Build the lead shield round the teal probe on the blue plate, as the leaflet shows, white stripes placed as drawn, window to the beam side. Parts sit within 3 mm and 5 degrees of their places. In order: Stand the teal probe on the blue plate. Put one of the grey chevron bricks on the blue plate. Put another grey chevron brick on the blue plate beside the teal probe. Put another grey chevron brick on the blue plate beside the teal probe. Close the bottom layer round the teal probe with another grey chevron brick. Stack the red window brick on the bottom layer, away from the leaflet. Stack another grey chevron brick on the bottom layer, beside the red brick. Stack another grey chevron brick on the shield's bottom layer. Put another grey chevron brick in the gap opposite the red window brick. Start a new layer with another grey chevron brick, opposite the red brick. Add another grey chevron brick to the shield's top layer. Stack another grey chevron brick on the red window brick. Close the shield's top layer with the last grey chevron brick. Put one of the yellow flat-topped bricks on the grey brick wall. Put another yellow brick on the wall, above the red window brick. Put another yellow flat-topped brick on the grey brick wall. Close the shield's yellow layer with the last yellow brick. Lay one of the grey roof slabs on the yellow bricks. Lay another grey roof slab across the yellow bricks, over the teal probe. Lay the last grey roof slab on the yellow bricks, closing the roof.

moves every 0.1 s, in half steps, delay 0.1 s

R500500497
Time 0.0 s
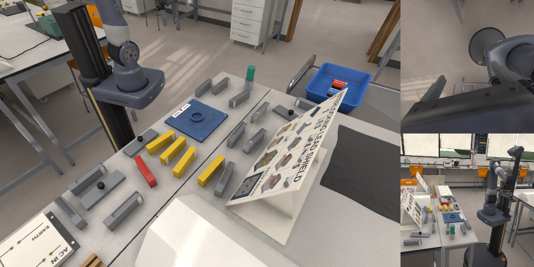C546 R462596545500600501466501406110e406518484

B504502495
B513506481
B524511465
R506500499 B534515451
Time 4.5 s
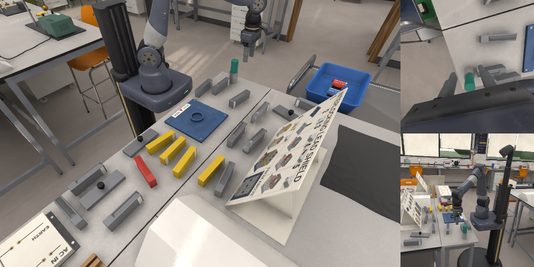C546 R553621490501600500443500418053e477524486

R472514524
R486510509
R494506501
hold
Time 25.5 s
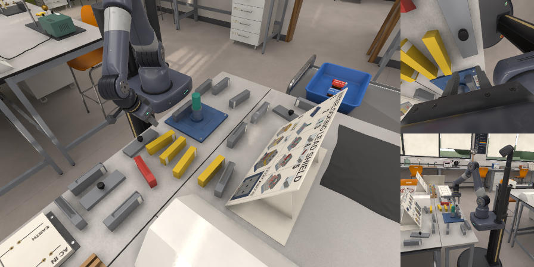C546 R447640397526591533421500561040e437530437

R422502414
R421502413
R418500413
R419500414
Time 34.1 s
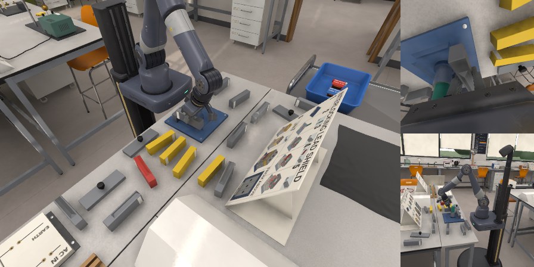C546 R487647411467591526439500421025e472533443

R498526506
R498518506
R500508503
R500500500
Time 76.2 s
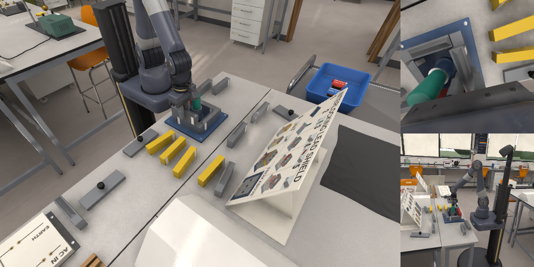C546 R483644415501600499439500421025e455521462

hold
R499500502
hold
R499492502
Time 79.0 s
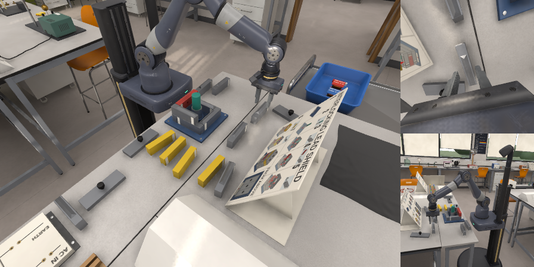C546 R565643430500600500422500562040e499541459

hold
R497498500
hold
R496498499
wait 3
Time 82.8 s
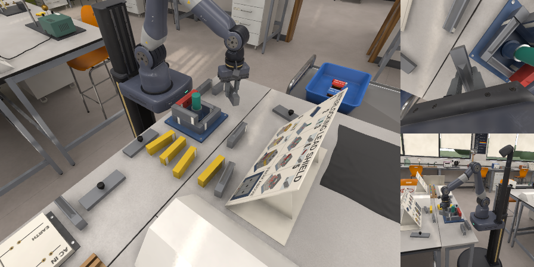C546 R527630434500600500407500463025e468522469

R417470507500434500500
R427482507502442501500
R442492507502454501500
R460500503500468500500
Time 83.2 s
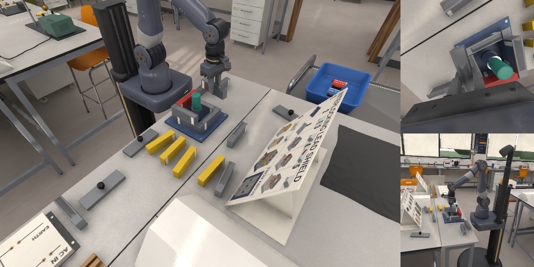C546 R511628436500600500432500426025e455519475

R477502500500484500500
R489500502499492502500
hold
hold
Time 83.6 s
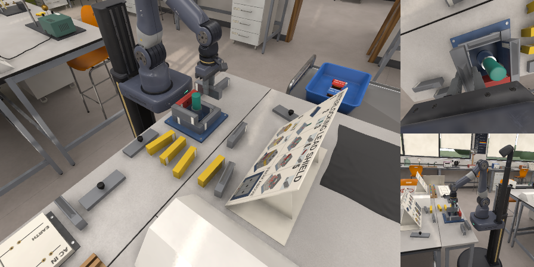C546 R508630436500600499439500421025e454519475

hold
R498492499
hold
R498492499
R498492499
hold
R498492499
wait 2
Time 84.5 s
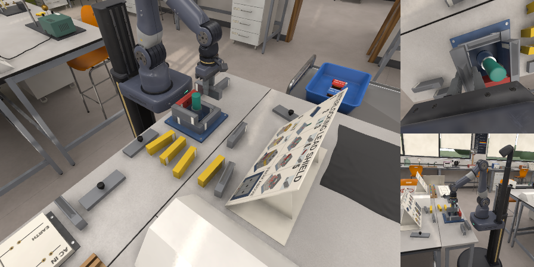C546 R508630435500600500439500421025e455519475

R500498500
R500506500
R500518503
R500528503
R499534502
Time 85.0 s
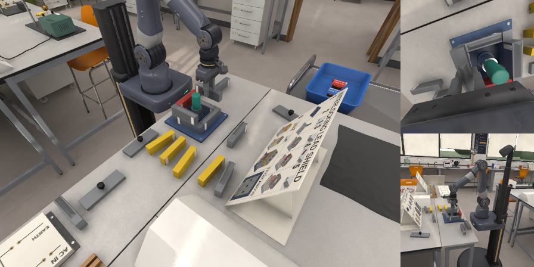C546 R509634436500600499439500421025e458519472

R496532499
R493526500
R493518500
R496508499
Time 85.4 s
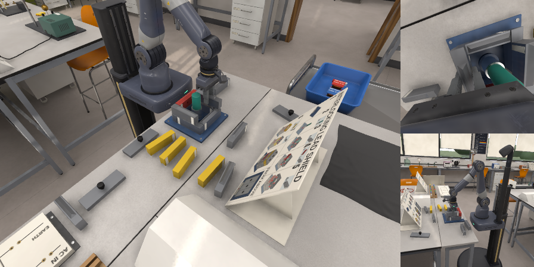C546 R508643436500600499439500421025e463521469

R497500500
hold
hold
R498492499500500500500
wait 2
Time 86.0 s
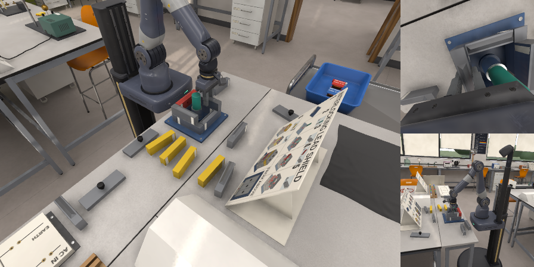C546 R508644436501600500439500421025e463521468

hold
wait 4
R497500500500500500515
hold
hold
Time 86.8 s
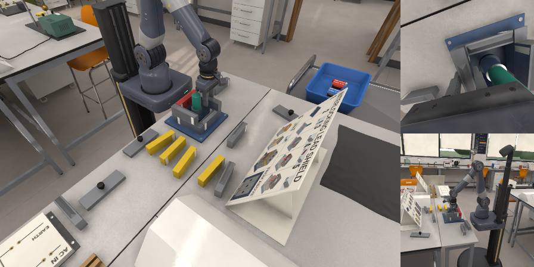C546 R508644435501600500439500421034e464521468

hold
R499496502
R497486500
R498472499499502502500
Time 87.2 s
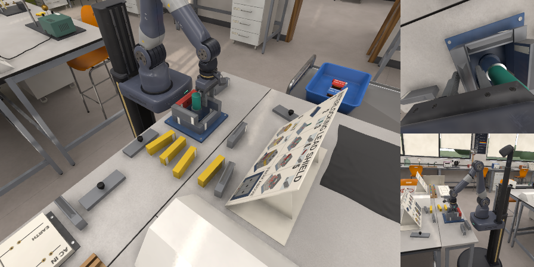C546 R508643436501600500439500421040e463521469

R500452497
R504442491500510500500
R519456472500530500500
R533478453500552500500
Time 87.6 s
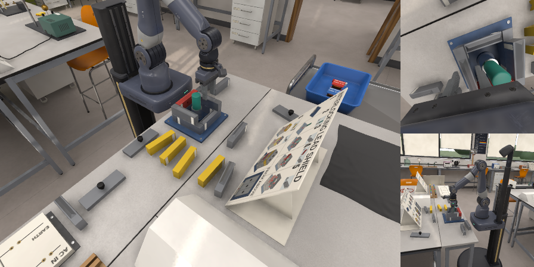C546 R509633434500600499433499425040e458519473

R544496438500570500500
R550506430500580500500
R555510424500584500500
R552510424498586499500
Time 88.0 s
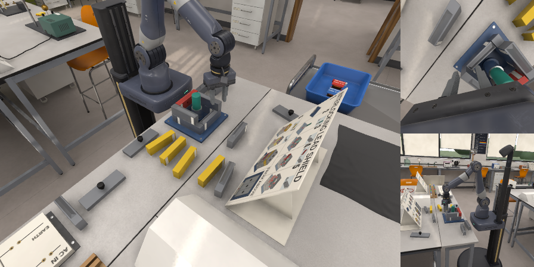C546 R521633418499600500402499478040e469524462

R552508424498588499500
R553510427498584499500
R547516435498574499500
R539524445498564499500
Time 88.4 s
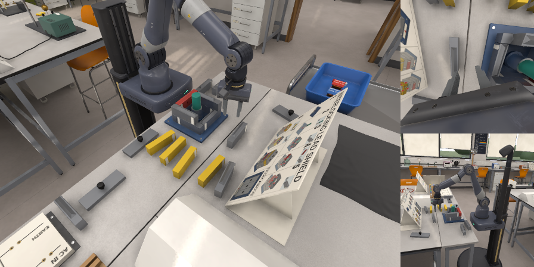C546 R532636402499600500408499540040e479532450

R524532465498542499500
R509536484498520499500
R501524496
R500510500
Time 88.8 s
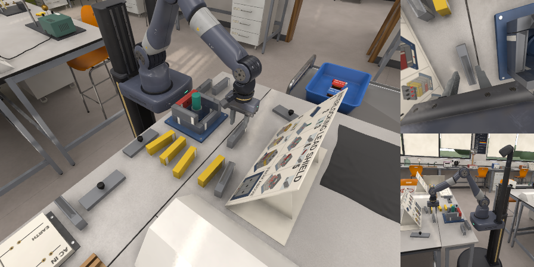C546 R535643396499600500418500558040e484537445

R499502502
hold
hold
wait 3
R498496503
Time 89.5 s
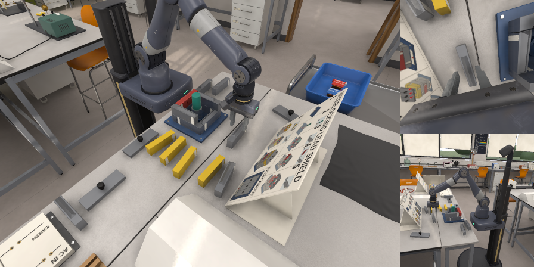C546 R535643397500600500418500558040e484537445

hold
R499498502
hold
hold
R497506500
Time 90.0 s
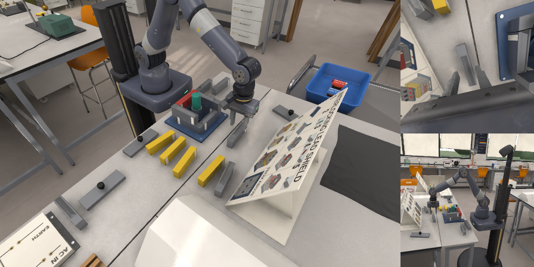C546 R535643397500600500418500558040e484537445

R497516500
R499532502
R499544502
R499546502
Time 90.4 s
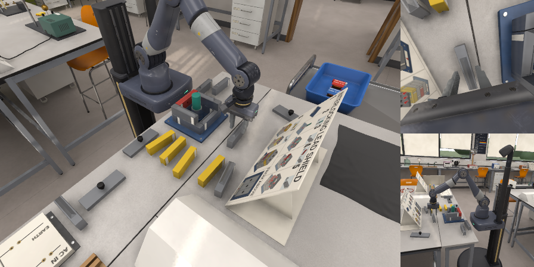C546 R535648397500600500418500558040e485538444

R497540500
R497528500
R497516500
R499506502
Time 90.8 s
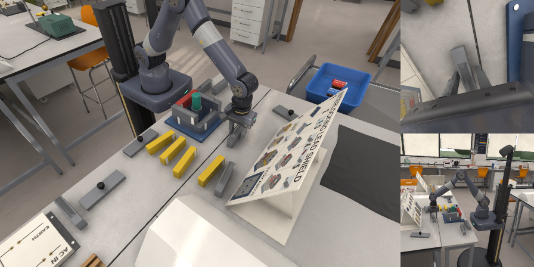C546 R535656397500600500418500558040e488542441

hold
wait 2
R498498499500500500460
hold
hold
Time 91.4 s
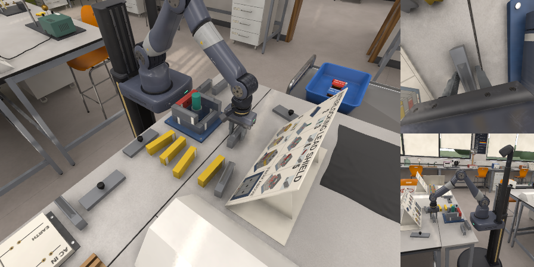C546 R535657397500600500418500558036e489542441

hold
hold
hold
R499494502
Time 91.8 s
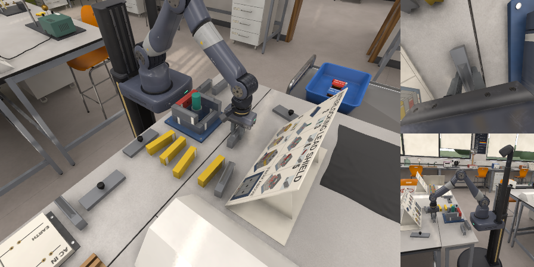C546 R536657397500600499418500558025e489542441

R499484502
R492464504
R485438506
R466424515500502497500
R445418526
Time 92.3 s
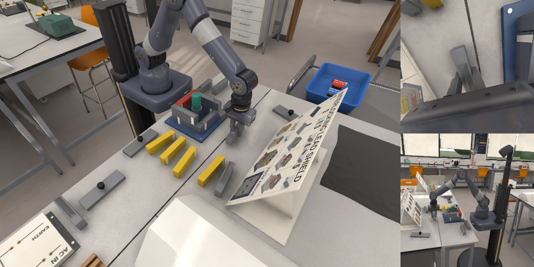C546 R533649398500600500418500558025e483536445

R430418533500504500500
R429422534
R432430534500502500500
R435440533500502500500
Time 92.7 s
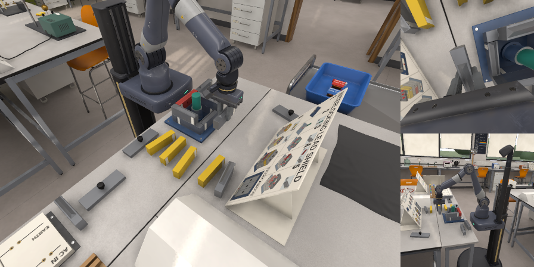C546 R519633405500600500420500559025e468525457

R438460529502504501500
R449482524
R465496516
R481500508
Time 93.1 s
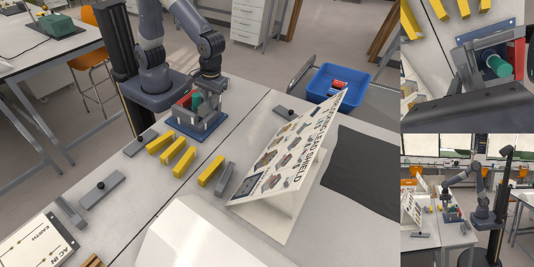C546 R508628411500600500421500561025e461522463

R493498502
hold
hold
R499492502
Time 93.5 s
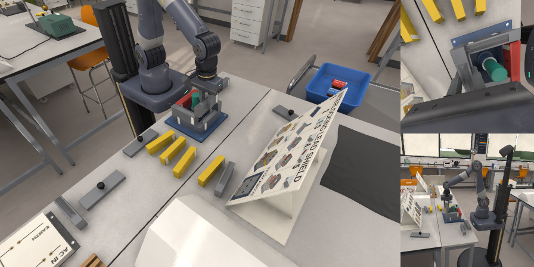C546 R505630412500600500421499561025e460521464

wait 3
R497498500
R499506502
R500518503
R502526501
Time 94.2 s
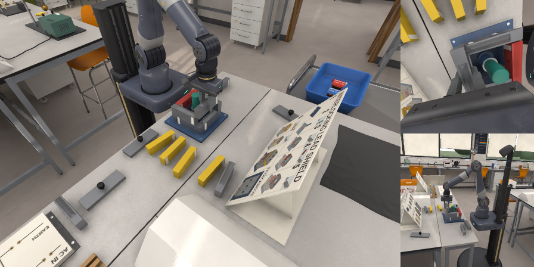C546 R506633412500600500421500561025e462522462

R499532502
R498532503
R498526506
R498518506
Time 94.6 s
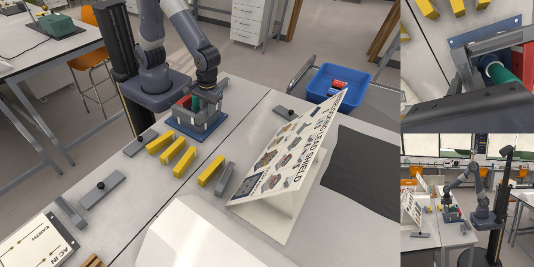C546 R506642413500600500421500561025e466524458

R496508505
R498500503
hold
hold
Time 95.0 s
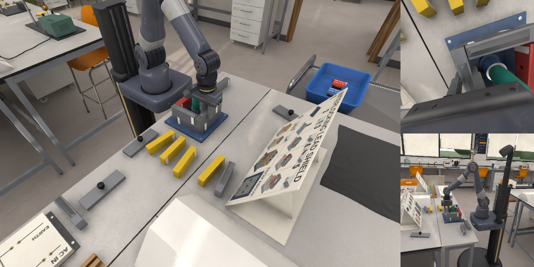C546 R506644413499600500421500561025e466525457

R499492502
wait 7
R499498502500500500510
hold
hold
R497500500
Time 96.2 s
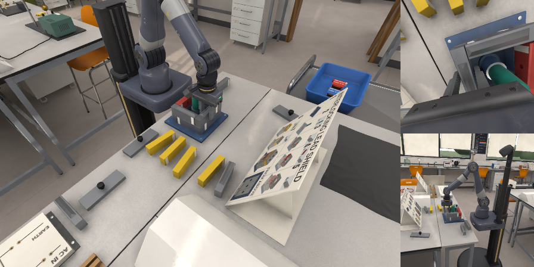C546 R506644413500600500421500561035e466524457

R497498500
R497488500
R498474499
R497456498
R490446493500504500500
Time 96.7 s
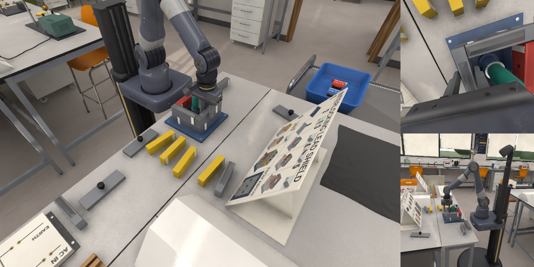C546 R506639413499600500421500561035e464523460

R469456474498514499500
R447476455498522496500
R427490435498530496500
R417500425498536496500
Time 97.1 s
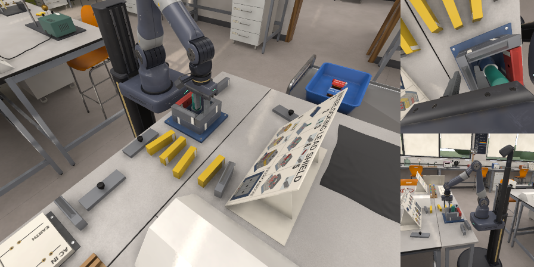C546 R499632408501600499427501568035e459521462

R413506419498538496500
R412508421496538495500
R413508422496538495500
R413508422498538496500
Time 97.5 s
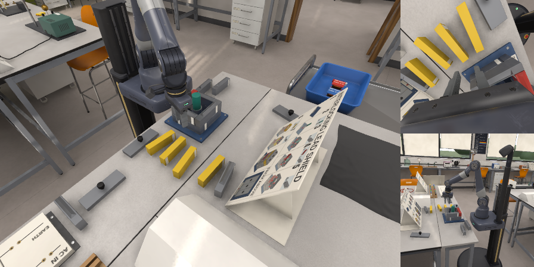C546 R480633391505600497449505586035e454523455

R413510419498538496500
R413510419499538494500
R412510421499538494500
R413508422499536494500
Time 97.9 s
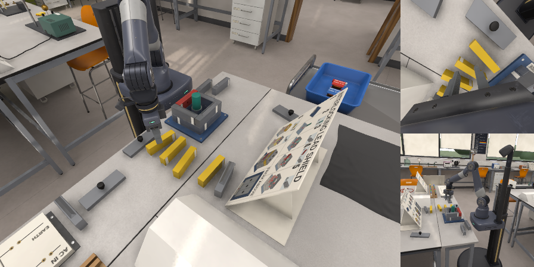C546 R458635371508600495479507598035e446528441

R413508419499538494500
R413510419499538494500
R413510422499536494500
R415508423500536493500
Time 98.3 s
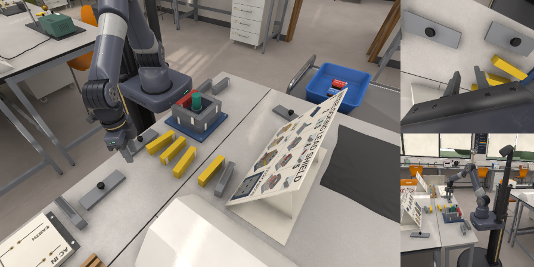C546 R439637353511599492508507599035e437536429

R413508419500538493500
R413508419500538493500
R415508423500536493500
R417508425500536493500
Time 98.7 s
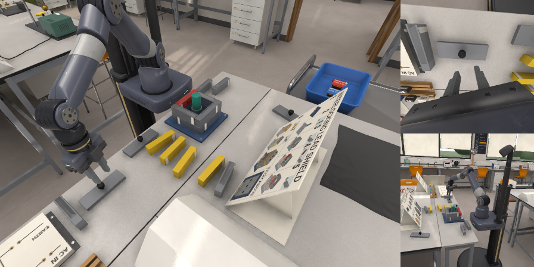C546 R419639336515598490537504593035e426549416

R426510432500532493500
R436510442502528494500
R451510455501520496500
R467510470500514497500
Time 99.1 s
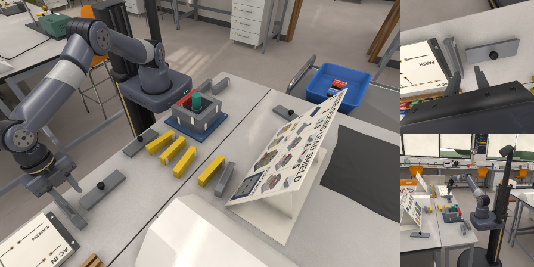C546 R403641322518598488557500582035e417566407

R484506485498508499500
R495502496
hold
hold
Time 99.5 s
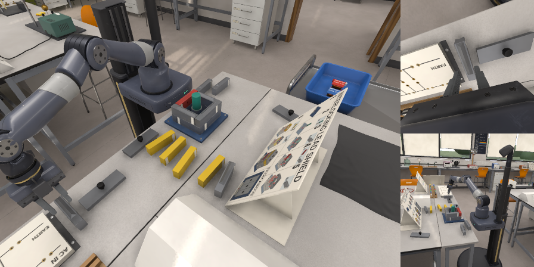C546 R400643319518597487561500579035e416570405

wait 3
R503498502
hold
R503498502
hold
hold
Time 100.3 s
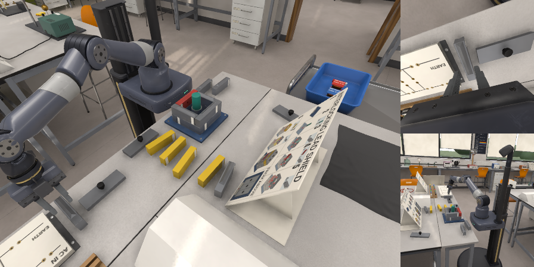C546 R400643319518597486561500579035e416570406

R500500503
R500506503
R502514504500502500500
R505532504
R505544504
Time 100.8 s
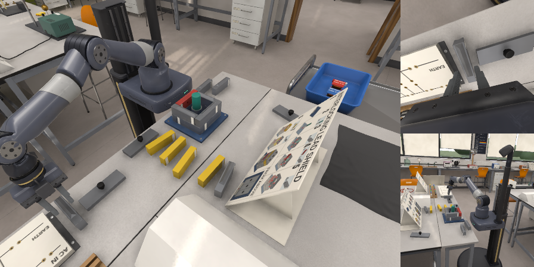C546 R400647319518597486561500579035e416570405

R503544502
R502538501
R500528503
R500516503
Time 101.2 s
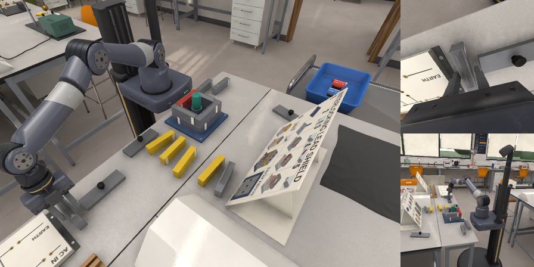C546 R401656319518597487561499579035e416574404

hold
R502500501
hold
hold
R500498503500502500465
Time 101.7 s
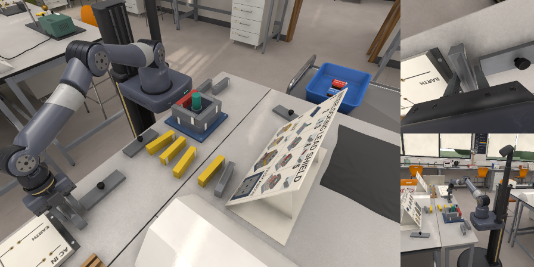C546 R401657319518597486561500579035e416574404

hold
hold
hold
hold
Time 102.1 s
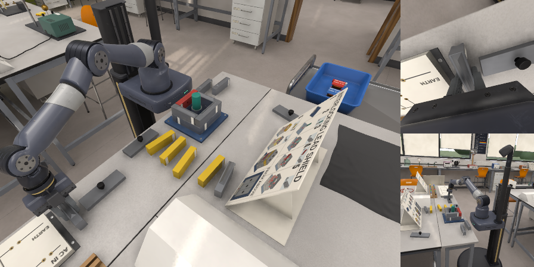C546 R400657319518597486562500578025e416574404

R500498503500500500500
R500496503
R500486503
R505474504500498500500
R518456509500494500500
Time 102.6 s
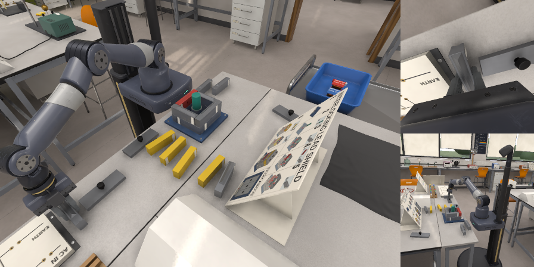C546 R401657319518598487562499578025e416573404

R535446517499490502500
R558442529499482504500
R581452539499474504500
R593462545500470503500
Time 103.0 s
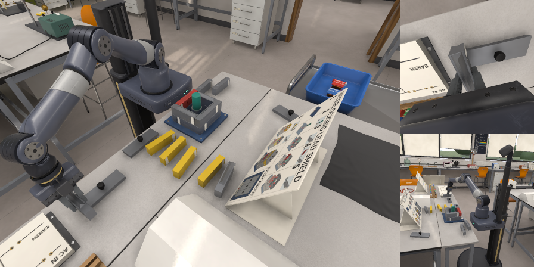C546 R413647325517598489550501586025e424560409

R594472548500468503500
R595472549500468503500
R593470553502468501500
R589470557502468501500
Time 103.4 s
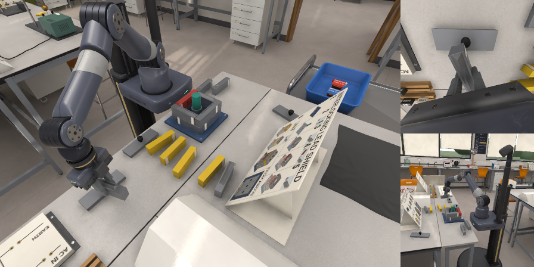C546 R434643335517598494528501596025e434549415

R589468562502468501500
R586468565502468501500
R582466567502468501500
R580466570502468501500
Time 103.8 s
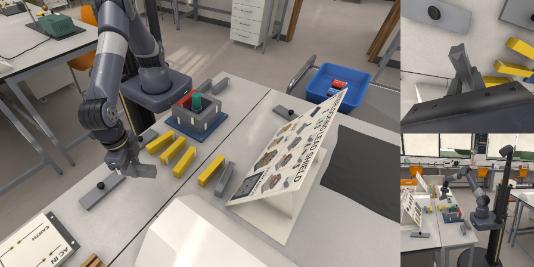C546 R452638346516599498507501600025e441542421

R579464572502466501500
R576464572501468498500
R576464575501468498500
R574466578503468500500
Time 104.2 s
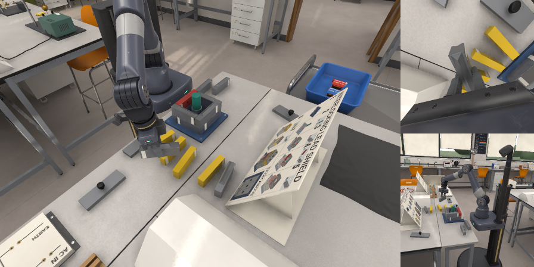C546 R472632364515599503479500598025e451532435

R569470577503468500500
R567472578502468497500
R566474582502468497500
R562476587502468497500
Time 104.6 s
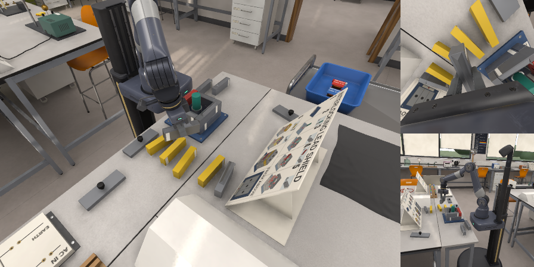C546 R488628381514599509455499589025e456527445

R558480589502468497500
R556484592502468497500
R550488593504470495500
R547490591504472495500
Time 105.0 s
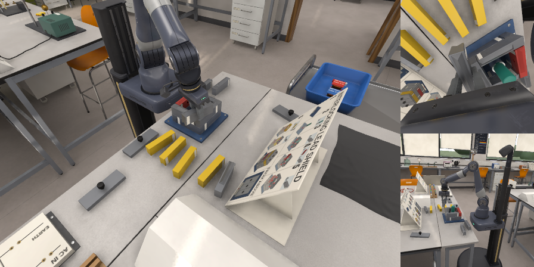C546 R501626401514598513435499576025e458523456

R542492584502472497500
R532496567502478497500
R524498551502484497500
R514500531502490497500
